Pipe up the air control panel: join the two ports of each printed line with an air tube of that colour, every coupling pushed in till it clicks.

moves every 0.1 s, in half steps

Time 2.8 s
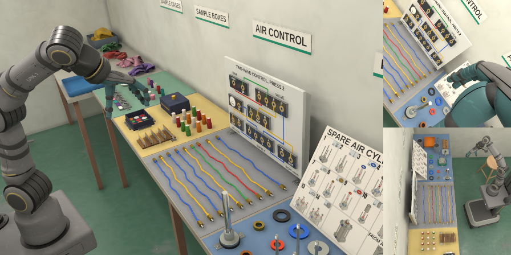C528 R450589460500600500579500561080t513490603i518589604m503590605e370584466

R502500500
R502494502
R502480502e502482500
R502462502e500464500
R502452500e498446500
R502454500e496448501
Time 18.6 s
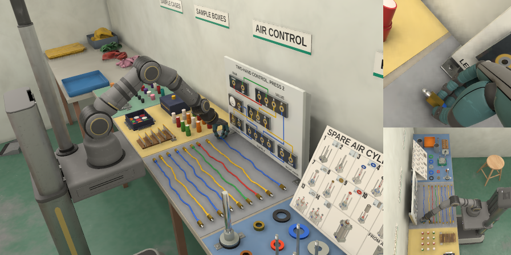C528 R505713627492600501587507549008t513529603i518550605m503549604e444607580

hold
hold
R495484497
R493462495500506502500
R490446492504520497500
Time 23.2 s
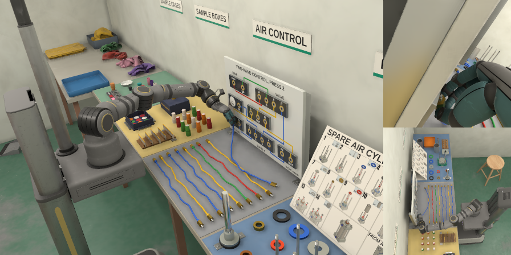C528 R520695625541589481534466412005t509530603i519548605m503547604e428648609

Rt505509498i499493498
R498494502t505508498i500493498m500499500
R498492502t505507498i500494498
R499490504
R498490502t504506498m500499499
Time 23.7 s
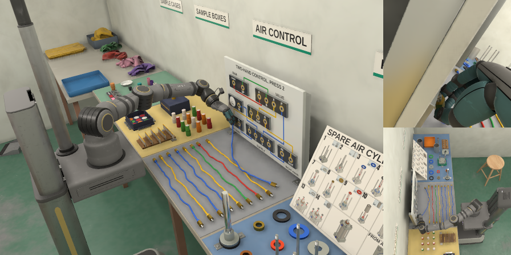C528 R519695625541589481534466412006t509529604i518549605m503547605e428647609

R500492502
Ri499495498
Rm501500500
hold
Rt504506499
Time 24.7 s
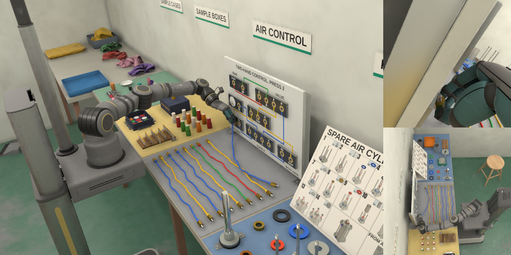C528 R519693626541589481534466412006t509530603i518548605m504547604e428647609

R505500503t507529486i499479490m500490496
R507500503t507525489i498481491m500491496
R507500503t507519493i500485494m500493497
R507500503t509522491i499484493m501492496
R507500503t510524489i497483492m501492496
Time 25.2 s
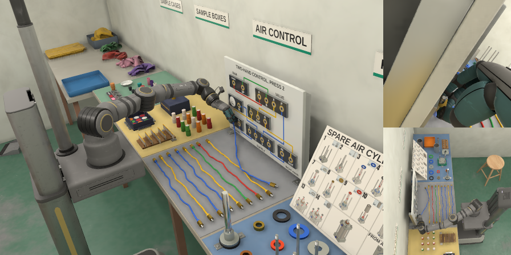C528 R520694627541589481534466412002t507531603i517548605m504544603e431648607

R509500502t510527487i497480490
R506498501t510527486i499479489
R509498504t510528486i497478490m500494498
R511498504
hold
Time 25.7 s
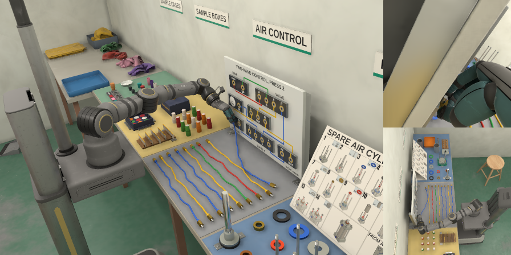C528 R520694627541589480533466412000t507532603i518548606m504542603e434649604

Rt511528485i498478488m500496498
Rt510528486i498478489m501495497
hold
hold
R504500501t506519492i499485493m500497498
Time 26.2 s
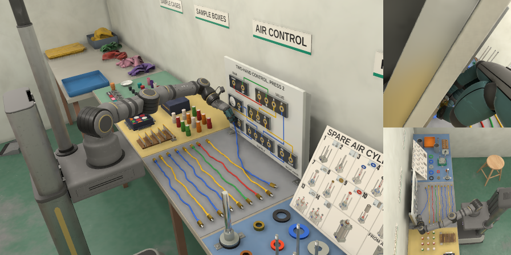C528 R520694627541589480533466412000t507532603i518547606m504542603e435649604

R502500498t501505499i500496499m499499500
R500500498t500499500i500501500m500501500
Rt500499500i499502500m500502500
Rt500499499m500503500
R502498498502498500500t500498499i499502499m500504500
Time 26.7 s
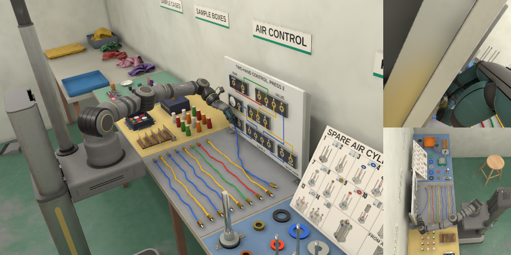C528 R520694627541589481534466412005t506529603i518550606m504543602e431648607

R500500498511494492500t502493500i500506499m500510501
R495500495521490483500t505491501i500509499m500515502
R490502490533484475500t505494502m499515503
R487502484542480469500t505498501i500506500m499508502
R484504483546480464500i500500501m500501501
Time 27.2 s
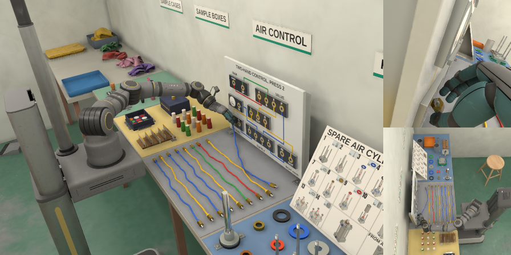C528 R519694627554584502538478410025t511521604i518559605m503559605e415642615

R486504481547482461500i500498500
R486504482549486461500i500497500
R488504484551488463500m500499500
R489504486553492462500
R491506488554496464500
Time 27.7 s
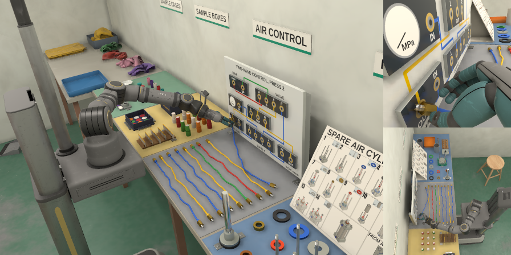C528 R517695625572561534543499410022t512522604i518557605m504557605e399642618

R492506489554502464500
R492506491554504466500
R492506491555506468500
R492506493555506468500
R494506493551508471500e469586478
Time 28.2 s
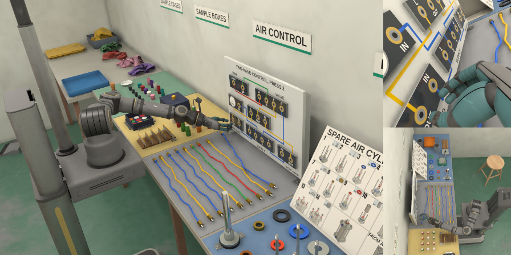C528 R515695624584526549543524413022t512522604i518557605m504557605e391653617

R495506495544506474500e472588473
R497504496529504484500
hold
hold
hold
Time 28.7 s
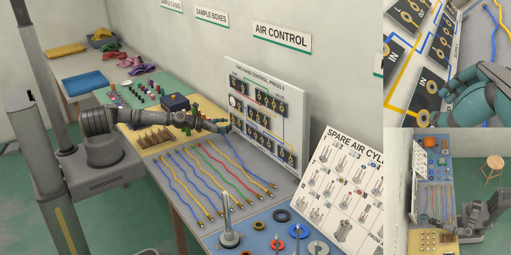C528 R515695623586510549544534417022t512522604i518557605m504557605e387665614

hold
R488486490494500511500
R472472483487500523500
R449448470479500537500
R433434461477500544500
R422418449480500539500
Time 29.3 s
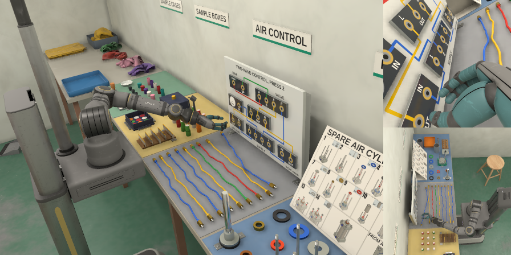C528 R508689620584527548539532414022t512522604i518557605m504557605e385641618

R418410440485500528500
R418404433
R422402431
R424406432498502502500
R431410435
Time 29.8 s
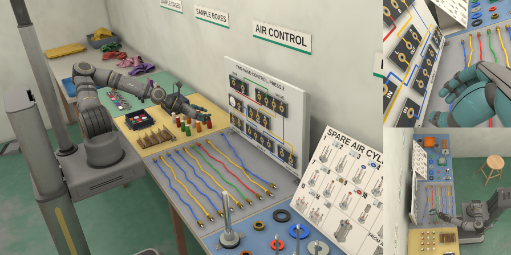C528 R492670607579541546535531412022t512522604i518557605m504557605e372614608

R441424445
R454438457
R471460471
hold
hold
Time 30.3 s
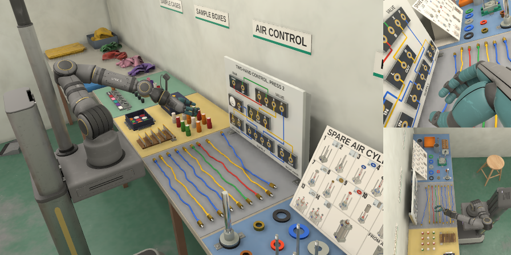C528 R482659599579541545535531411022t512522604i518557605m504557605e361608599

hold
hold
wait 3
R502502500
hold
hold
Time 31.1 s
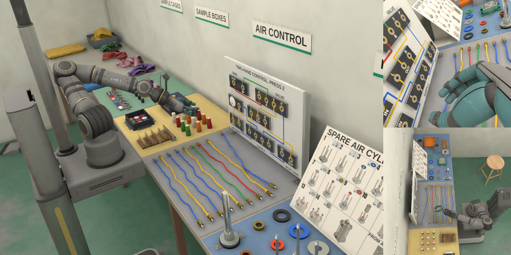C528 R482659599579541545534531411022t512522604i518557605m504557605e361608599

R504500499
hold
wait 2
R504504499502498502500
R510514500505498503500
R516526499507496503500
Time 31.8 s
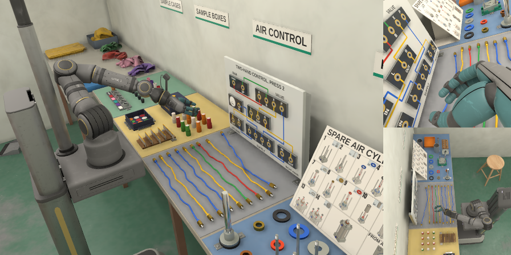C528 R483659599579541546535532412022t512522604i518557605m504557605e362607599

R524534497509496502500
R529540492512498499500
R534540485514502497500e577458504
R535536472517508492500e589450496
R536528456514518489500e600440481
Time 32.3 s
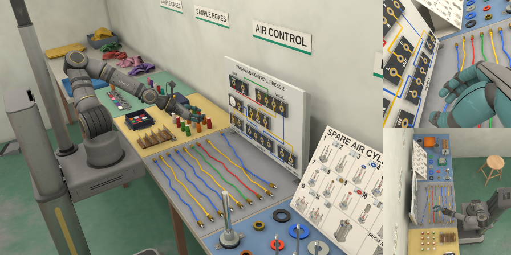C528 R488667598579536549535539415022t512522604i518557605m504557605e375600600

R531518432511530485500e607434465
R522508410505544485500e610434448
R504498385498560488500e606434429
R482494367488572501500e598436410
R461500371480568521500e582440395
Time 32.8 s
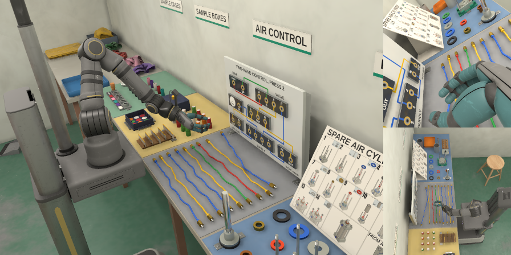C528 R492668579593527523512539409022t512522604i518557605m504557605e396587590

R457510401475544546500e564448386
R462514438474514563500e543458383
R473506477478486570500e519466388
R479496515478462568500e498474404
R480488549477444564500e484482426
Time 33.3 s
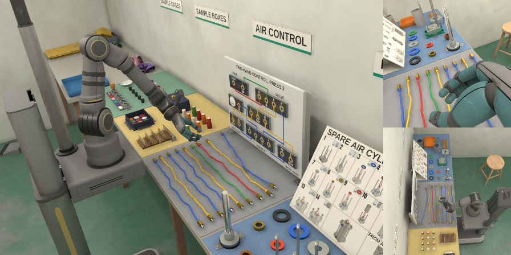C528 R484671566578562505490521403022t512522604i518557605m504557605e405578567

R478484572475430556500
R478478580476426550500
R475472577477424544500
R476468570477426538500
R474466563476430532500e469496468
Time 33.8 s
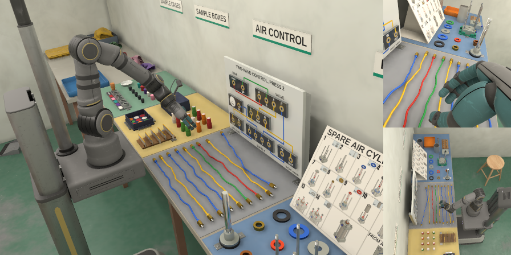C528 R478667581545587522533507406022t512522604i518557605m504557605e400576556

R475464556477434525500e468498474
R477464546478442521500e467498480
R480468539481448516500
R482472530484456512500
R485478524488464509500
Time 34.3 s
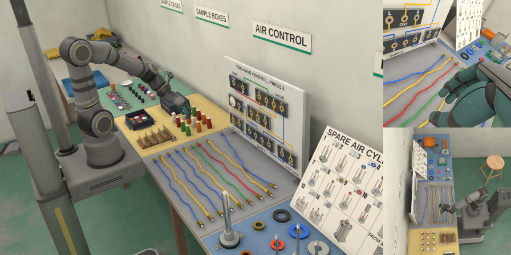C528 R472661591522595522567502426022t512522604i518557605m504557605e394575552

R489482517489472506500
R494488511493482504500
hold
R500498502
hold
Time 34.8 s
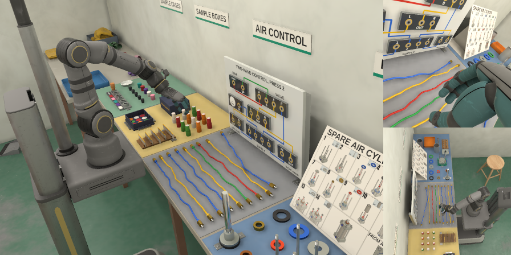C528 R470658593517597520576500435022t512522604i518557605m504557605e393575550

hold
R515518515496488503500
R530538535495476503500
R549560557491462504500
R560574569488454502500
R565582576486450503500
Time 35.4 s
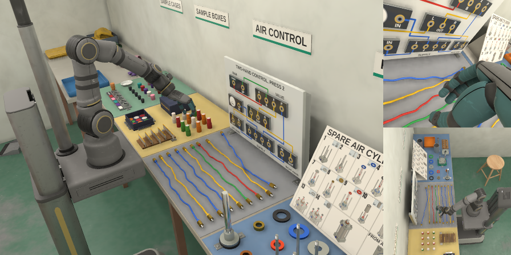C528 R476666600512598518586499449022t512522604i518557605m504557605e400576559

R567586578484448503500e589530583
R568586580484448503500
R568586580486446503500
R566586580487446505500
R566586580487446505500
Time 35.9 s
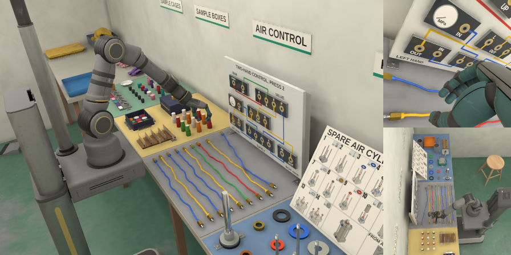C528 R489683616504599510599497483022t512522604i518557605m504557605e418584575

R566584580486448503500
R563580577488448502500
R555570568490454502500
R546558554492464502500
R532536534496478501500
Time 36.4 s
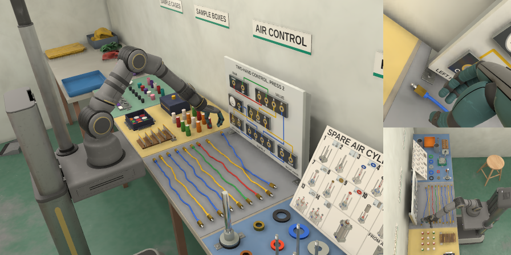C528 R500699631500600501599500517022t512522604i518557605m504557605e433598584

R516518517498488500500
hold
hold
R502498500
hold
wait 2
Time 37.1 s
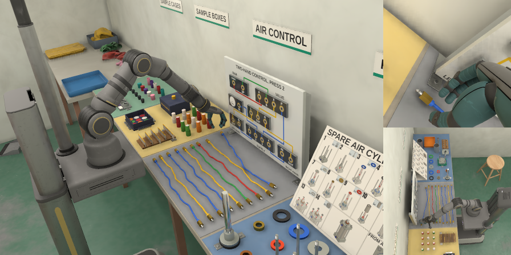C528 R502702633500600500598500522022t512522604i518557605m504557605e436601585

hold
hold
R498498498
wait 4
R513516503503500504500
R524534505504498509500
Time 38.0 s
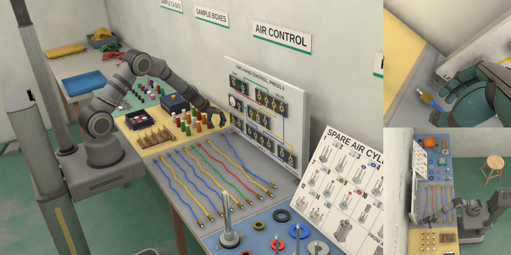C528 R502702633499600500598501522022t512522604i518557605m504557605e436601585

R530554508506498511500
R528560508506498509500
R520556508
R511546506
R505528503500500502500
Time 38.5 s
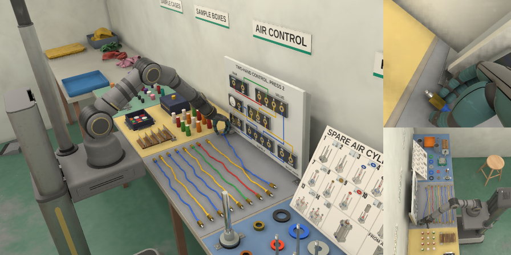C528 R507713635494600503597505523022t512522604i518557605m504557605e443611585

hold
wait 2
Ri500502501
Rm500502502
Rt500504500i500497501m500497501
hold
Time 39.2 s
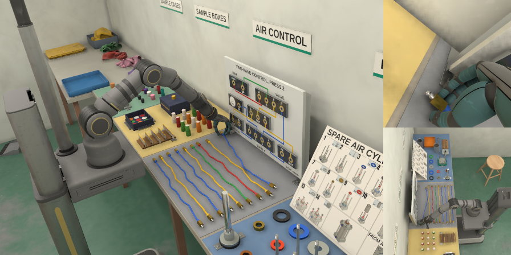C528 R507713635494600503597505523020t512523604i517555605m503555605e444612585

R498510498t500504500i500496500m500496500
Rt500504500i500495500m500495500
Rt500504500
Rt500502500i500497499m500499500
Rt501506498i500494498m500499499
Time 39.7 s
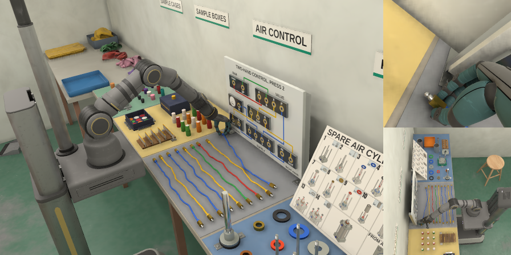C528 R508713635494600504597505523012t513527605i517552606m503551605e444612585

Rt501513495i500490496m500497498
Rt502518493i499486495m500495498
Rt501515494
Rm501494498
Rt501514495
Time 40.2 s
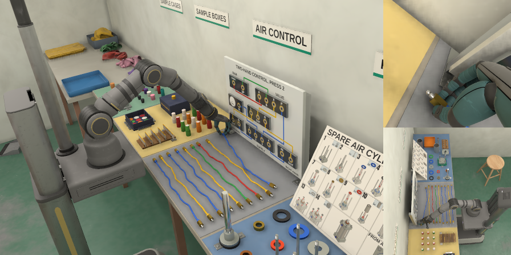C528 R508713636494600504597505523008t513530603i517552605m503551605e444612585

hold
Ri500486495
hold
hold
R484490491e486480503
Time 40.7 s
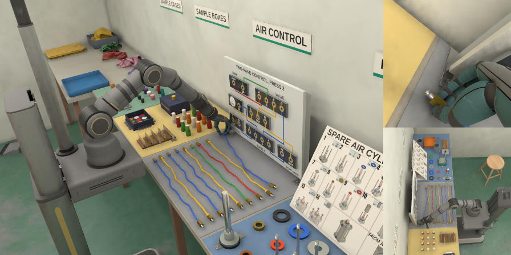C528 R508713635494600504597505523008t513530603i517551605m504550605e444612585

R472468485498502500500e473458499
R466436474501514496500e451432500
R470412465502530491500e438422499
R481408459505544487500
R489414457505552485500
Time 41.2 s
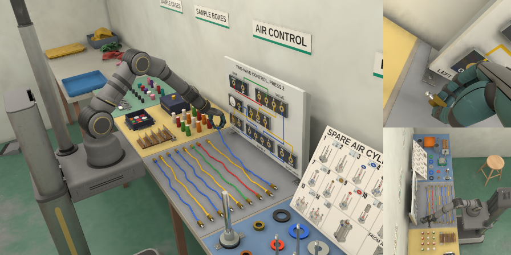C528 R502700630499600506600500507008t513529604i517550605m504550605e435601585

R493430457505556483500
R492444455504558481500
R490462453502558481500
R488474451500556480500
R483486450498556480500
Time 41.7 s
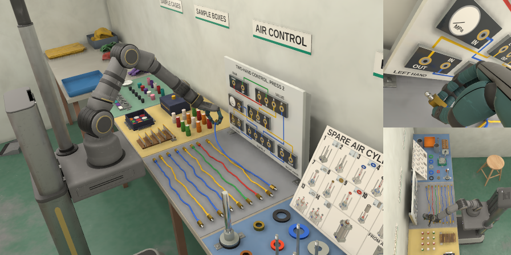C528 R501690621515599505594488468008t513529604i517550605m504550605e426594586

R481498447496556480500
R479506447495556478500
R480512445495558478500
R485516450495558478500
R495518458494558481500
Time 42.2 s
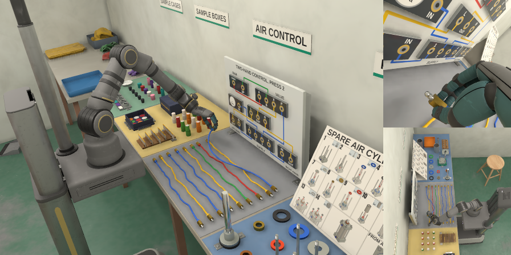C528 R498692610530595494571474434008t512529604i517550605m504550605e423596591

R517522476494554483500
R542524495495552487500
R558524512496542491500t502516494i500489496m500494497
R562522522497532495500
R545514519498518498500
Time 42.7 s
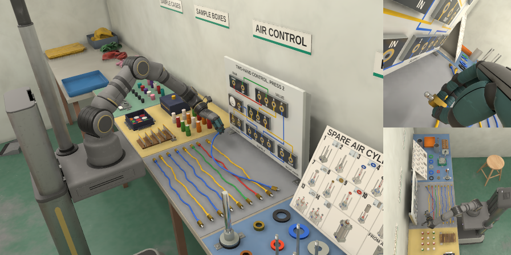C528 R505696609533592481546467418008t512529604i518550605m504550605e431611598

hold
hold
hold
hold
R513496505502502498500
R529494510501506496500
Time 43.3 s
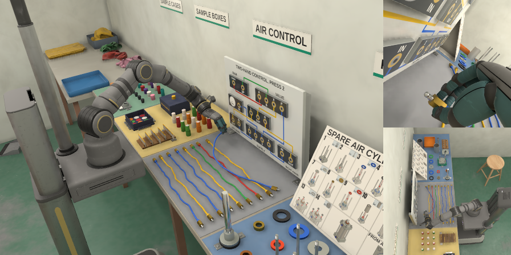C528 R508697611533592480543466416008t512529604i519549605m504550604e433615599

R540494514503510495500t503517494
R544494515501512496500
R546494517501510496500
R546494517501508494500
R543496518501506496500
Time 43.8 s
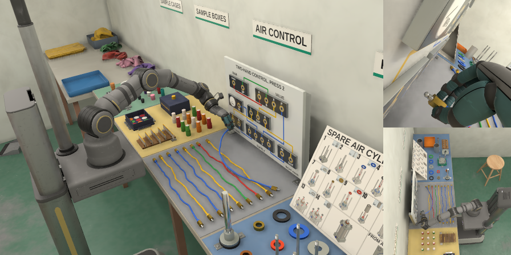C528 R516695614534592478536466413008t512529604i519549605m504550604e438625600

R536496515
R522498510
hold
hold
hold
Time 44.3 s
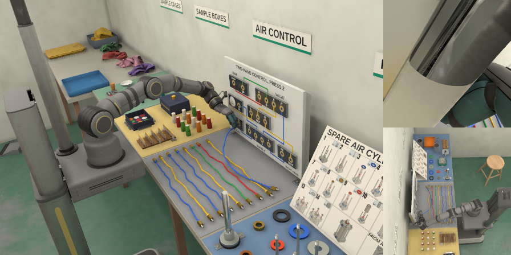C528 R521695616535591478534466412008t512529604i519549605m504550604e440633600

Rt504517493
hold
R502498502t504514495i498492497m500495498
R502496502t504512496i498493498m500496498
Rt504511497i499494499m500497499
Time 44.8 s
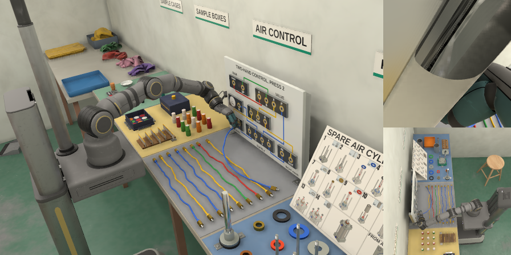C528 R522695616535591478534466412009t512528604i517550605m504550605e440633600

R500494502t504510497i500495499
R501492504t504509497
R501492504
R501490504t503508498
Rt503507498i499495498m500497499
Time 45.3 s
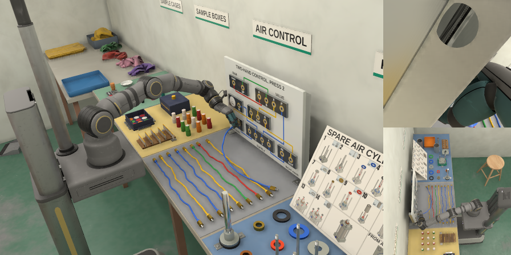C528 R521694617535591478534466412009t513528604i518550606m504550605e440633600

R500492502
hold
Rt502507498
Rm500498499
hold
Ri500496499
Rt502510497i500494498m500497499
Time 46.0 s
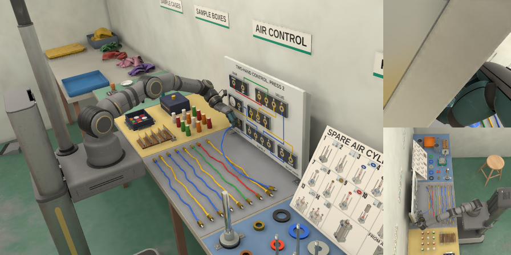C528 R521694617535591478534466412009t514528604i517551606m503550605e440632600

R502498502t503519492i500487495m500494497
R503498504t504529486i500481491m500490495
R503498505i499480491
R505498505t504528486m501490496
R507498505i502480491
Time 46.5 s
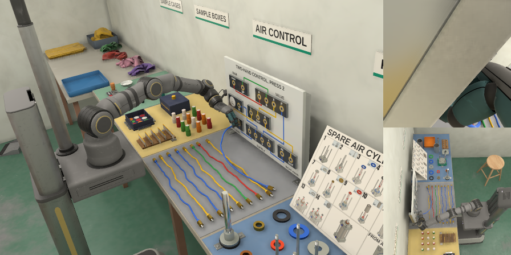C528 R521694618535591478534466412007t514530604i518550605m502549604e440634600

R509498506
hold
R509498506
R509498506
hold
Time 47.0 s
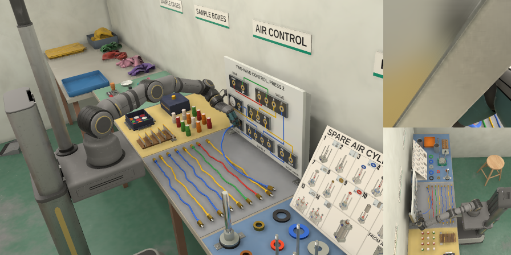C528 R522694618534591478533466412007t513530604i518550605m503550605e440636600

hold
R508498507
hold
R508498507
hold
hold
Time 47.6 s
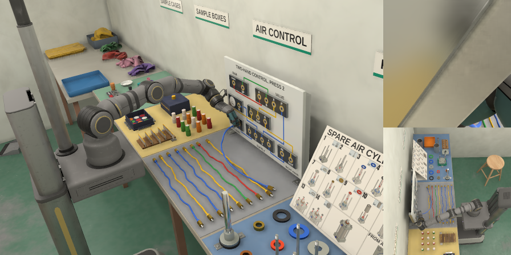C528 R522694618534591477533466412007t513530604i518550605m503550605e441638600

hold
R503498504
R496498501
R494498499
R494498499
hold
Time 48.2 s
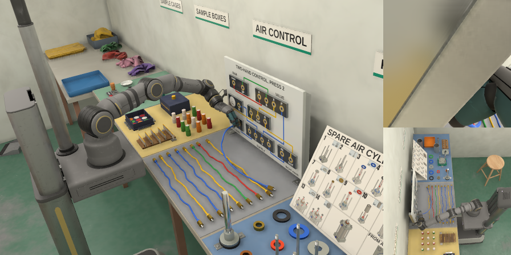C528 R522694618535591478534466412007t514530604i519550605m503549605e440634600

R496498499
hold
hold
hold
R498498500t501521490i498484493m500492496
R500498502t500508498i499494498m500497499
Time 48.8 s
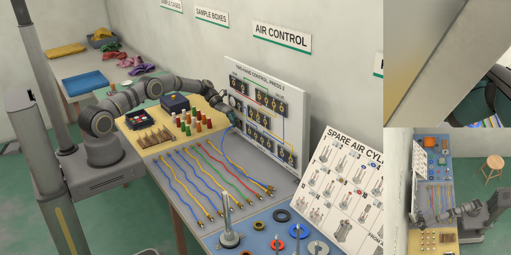C528 R522694618535591478534466412007t515530604i519550605m504549604e440633600

Rt500499500i500501500m500501500
Rt500499500i501501500
Rt500498500i501502500m500502500
R500498500502498498500t500498500i500502500m500502500
R497500496508494490500t500495500i500504500m500505500e485456505
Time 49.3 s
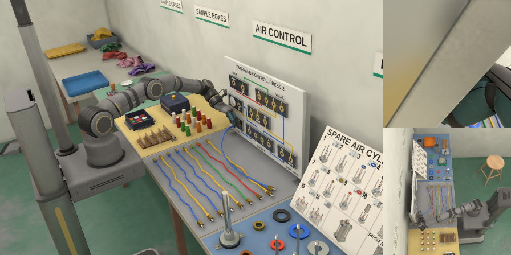C528 R522694618535591478534466412013t514527604i519553606m503552605e440634600

R494500493516488478500t499495500i499504499m500506500
R490500490526482466500
R487502488530478459500i499501499m500502500
R485504487534476456500i499500500
R485506487536476456500m500499500
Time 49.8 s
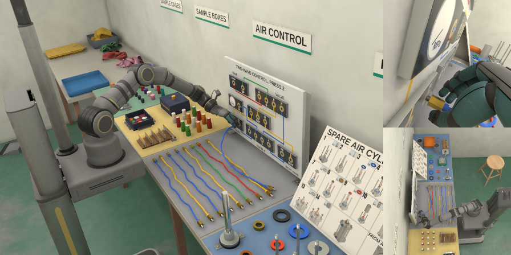C528 R521694618556583498538472412022t514523604i518557605m503558605e432618601

R485506487536478456500e442470526
R487506486538482455500e442494535
R487506488540484455500
R489506488541488454500
R490508490541490454500t499499500
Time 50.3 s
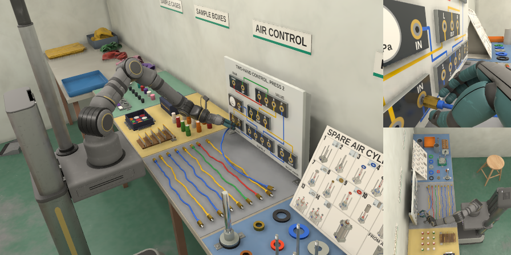C528 R519694616577558526543483411021t513523604i517557605m503557605e421616608

R490508492542492456500
R490508492544492456500
R492506491544494456500
R494506493540494459500
R495506495534496466500
